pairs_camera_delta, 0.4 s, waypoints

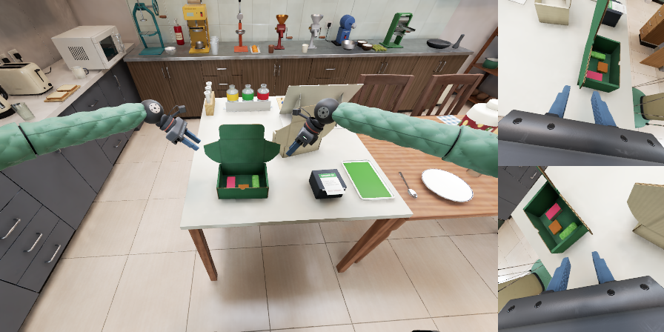R 174 -66 840, -47 60 65, 40 -51 76, 41. L -224 -93 863, 68 52 52, 4 68 -73, 40. Base. Head -2 45. Camera 743, 0 -70 -71

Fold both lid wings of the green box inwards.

R: position x=-10 y=-33 z=+29 rotation rx=+12.0 ry=-26.6 rz=-6.1 | L: position x=+0 y=+0 z=+0 rotation rx=+0.0 ry=+0.0 rz=+0.0 | head pan=-0.1 tilt=-0.1
